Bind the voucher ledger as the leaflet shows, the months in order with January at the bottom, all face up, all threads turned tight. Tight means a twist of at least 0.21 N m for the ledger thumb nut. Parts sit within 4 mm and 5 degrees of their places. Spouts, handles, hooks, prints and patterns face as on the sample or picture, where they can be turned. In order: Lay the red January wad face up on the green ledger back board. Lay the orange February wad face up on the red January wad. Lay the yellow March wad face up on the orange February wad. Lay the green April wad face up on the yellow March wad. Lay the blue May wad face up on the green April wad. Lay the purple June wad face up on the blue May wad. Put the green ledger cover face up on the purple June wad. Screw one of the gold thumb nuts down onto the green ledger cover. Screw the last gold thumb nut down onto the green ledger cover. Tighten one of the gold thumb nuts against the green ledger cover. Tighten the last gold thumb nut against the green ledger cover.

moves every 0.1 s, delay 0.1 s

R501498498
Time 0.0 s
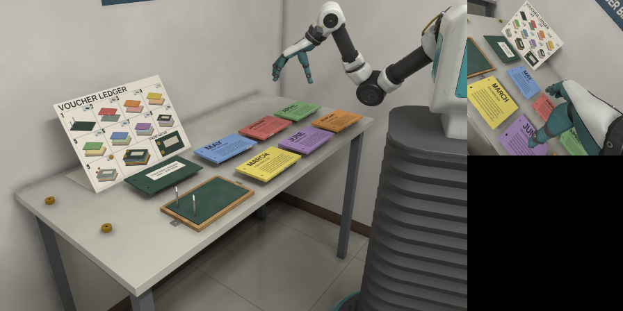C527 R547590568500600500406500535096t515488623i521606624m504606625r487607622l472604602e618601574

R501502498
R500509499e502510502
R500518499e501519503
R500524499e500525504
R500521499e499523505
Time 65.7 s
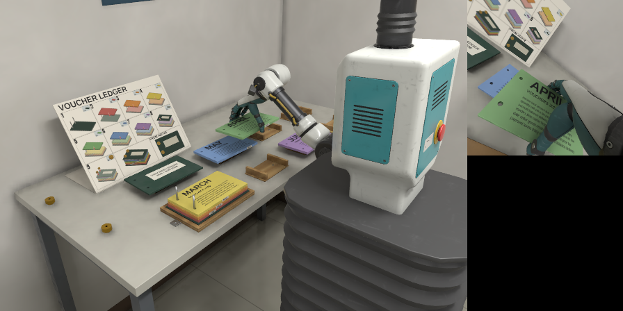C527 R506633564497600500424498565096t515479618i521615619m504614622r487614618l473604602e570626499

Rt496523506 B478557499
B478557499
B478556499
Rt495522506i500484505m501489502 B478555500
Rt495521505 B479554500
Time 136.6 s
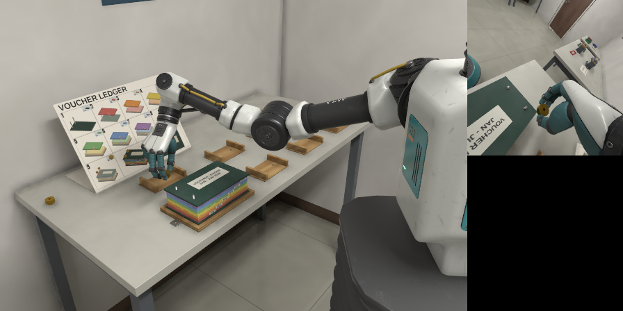C527 R450630486500600500460500409020t515529624i524564625m507565625r489543556l478542551e523589467

R515506493500478500500
R515507493500477500500
R512507494500482500500
R508506495500490500500
R505503497500495500500
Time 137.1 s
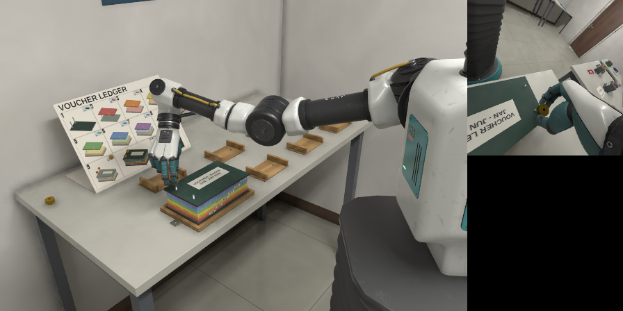C527 R456635483500600500493500400020t515529624i524564625m507565625r489543556l478542551e520585465

R503500498
hold
hold
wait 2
R503497498
R503497497
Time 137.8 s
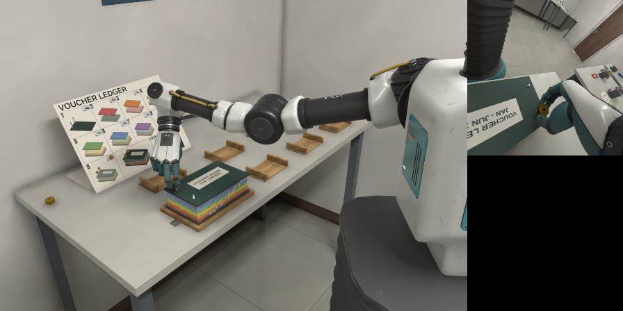C527 R456636483500600500495500400020t515529624i524564625m507565625r489543556l478542551e519584464

hold
hold
hold
R503499498
R503500498
R503500498
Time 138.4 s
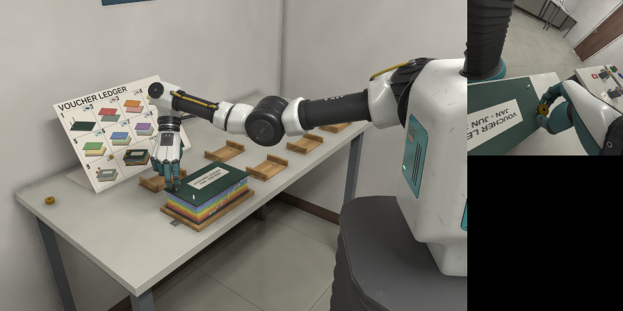C527 R456636482500600499495499400020t515529624i524564625m507565625r489543556l478542551e520586465

R502500498
R502501498
R502501498
hold
hold
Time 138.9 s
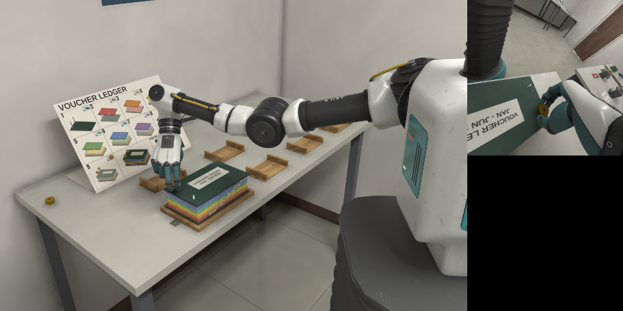C527 R456638482500600500495500400020t515529624i524564625m507564625r489543556l478542551e520586464

hold
R502499498
R502500498
R502500498
R502500498501502500500
R502500499501510500500
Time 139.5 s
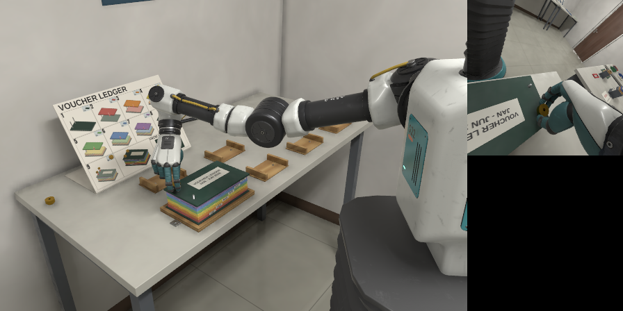C527 R456638482500600500494500400020t515529624i524564625m507564625r489543556l478542551e520586464

R502500499500519500500
R502500499500524501500
R502500499500525501500
R502500499500530500500
R502500499500539500500
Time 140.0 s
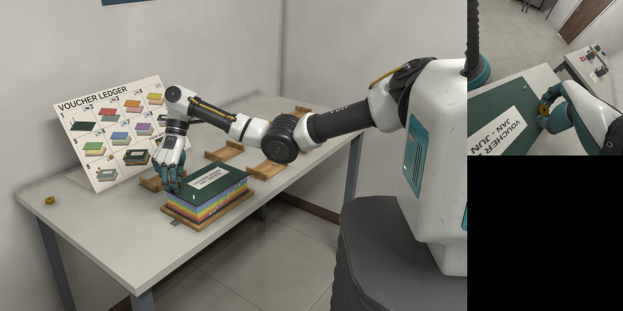C527 R457638482500600500455500411020t515529624i524564625m507564625r489543556l478542551e534603469

R502500499500547500500
R502500499499552500500
R501500499499554500500
R501500499500555500500
R501500499500556501500
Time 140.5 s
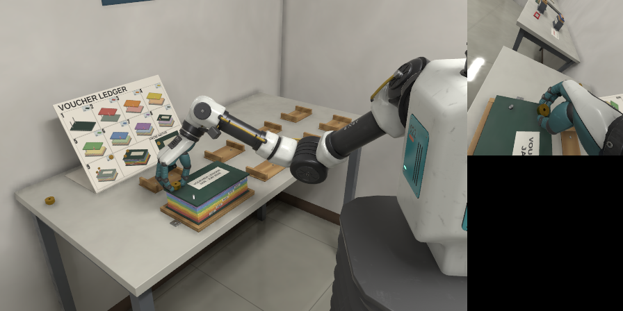C527 R457638482500600500404500471020t514529624i524564625m507564625r489543556l478542551e550619466

R501500499500556501500
R501500499500556500500
R501500499501557499500
R501500499501557499500
R502500499501556499500
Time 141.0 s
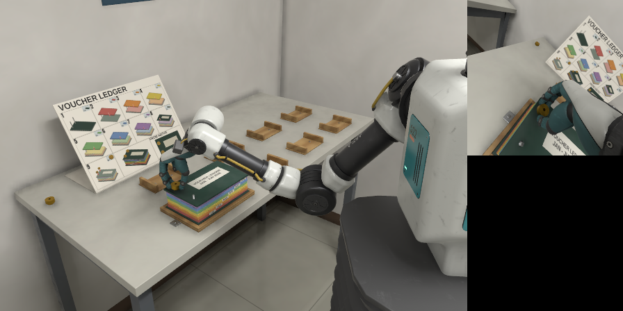C527 R457638482499600499424500565020t514529624i524564625m507564625r489543556l478542551e543624443

R502500499500556499500
R502500499500555500500
R502500499501555500500
R501500499500555499500
R501500499500553499500
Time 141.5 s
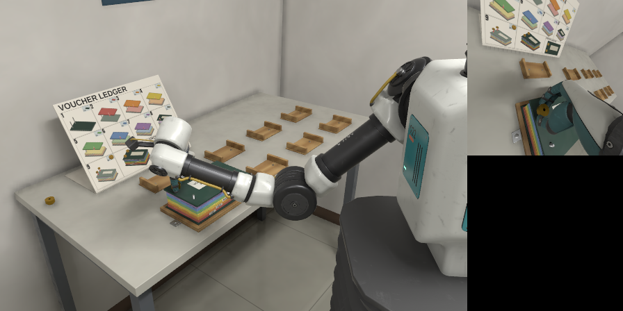C527 R456638482499600500512500599020t515529624i524564625m507564625r489543556l478542551e526611435

R502500499500545499500
R502500499500537499500
R502500499500534500500
R502500499500523500500
R502500499500511500500
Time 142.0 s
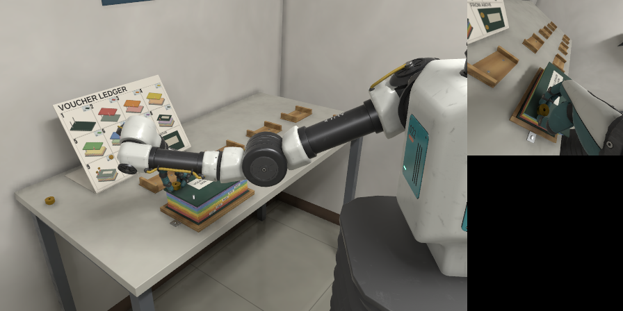C527 R456638482499600501575500567020t514529624i524564625m507564625r489543556l478542551e513590437

hold
Rt503514496m499493497
hold
R502500499499499500500t502509498i499495498m500496498
R502499499499498500500t499502500i500499500m501500500
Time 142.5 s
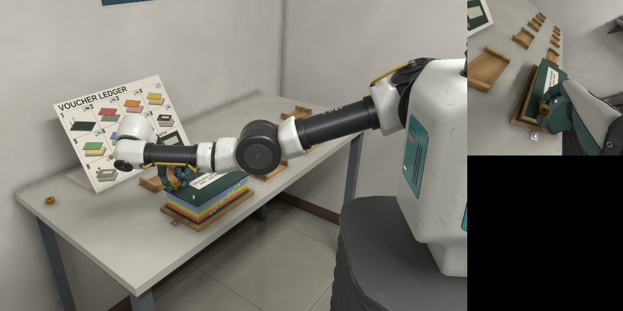C527 R456638482499600501578500563020t515529624i524564625m506564625r489543556l478542551e512589438

R502498499500493500500t499498500i500502500m501502500
R501498499500480500500t499497499i500504500m500504500
R501498499500469500500t499497499m500503500
R502497499501463500500t499498500
R502497499501456500500i500501500m500501500r500499502l500499501
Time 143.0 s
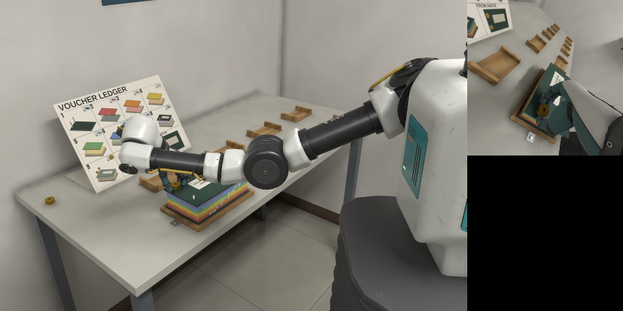C527 R456638482500600500554501584027t515525623i524568625m507568625r489543556l478542551e520604435

R501498499500449500500t500500501r501497503l501498505
R501498499500445500500i500501500m500501500r500498506l500499503
R501498500501445500500t501500500r500499504l501498505
R501498499501445500500l501499504
R501498499501445500500r500500502
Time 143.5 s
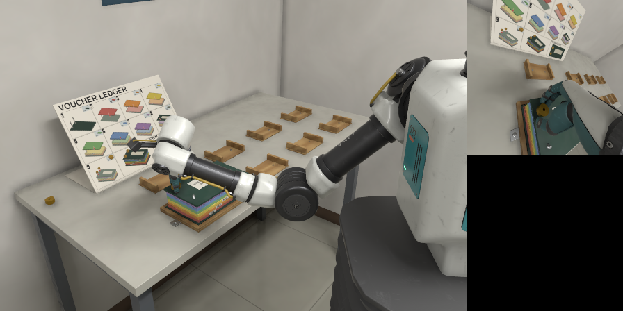C527 R457638482500600500465500594029t515525624i524569625m507569625r490540561l478540556e538622438

R501498499500445501500r500500502
R501498499500445501500r500500502l500500502
R501498499500445500500r500500502
R501498499500445500500r500500502
R501498499499445500500r500500502
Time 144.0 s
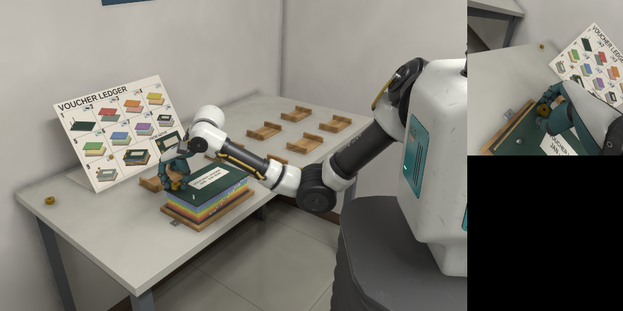C527 R457638482500600501401500512029t515525624i524569625m507569625r490540565l478539560e550623458

R501498499499445499500
R501498499499446499500
R501497499499446500500
R501497500499448500500
R501497500500451500500
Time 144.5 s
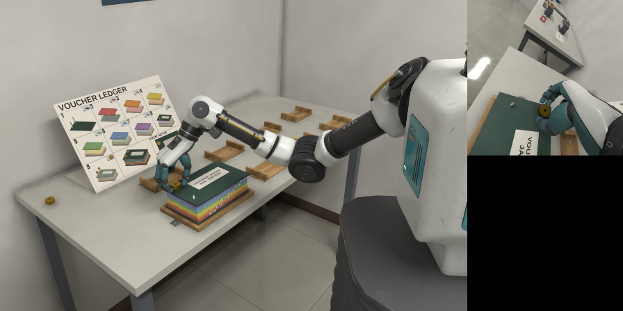C527 R457639482500600501428500431029t515525624i524569625m507569625r490540566l478539560e540609470

R501497499500460500500
R501497499500468500500
R502497499500472500500
R502497499500474500500
R502497499500483500500
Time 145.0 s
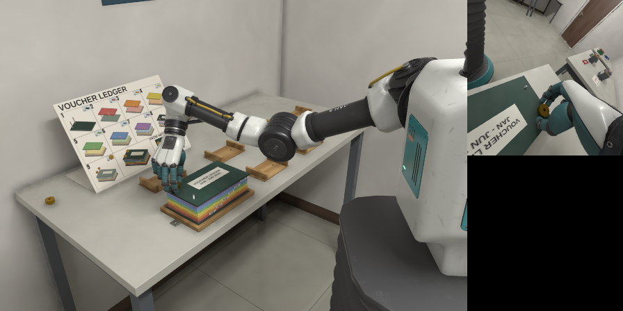C527 R457638482500600500488500401029t515525624i524569625m507569625r490540566l478539560e523591465

R501497498501492500500
R502498498501498500500
hold
hold
hold
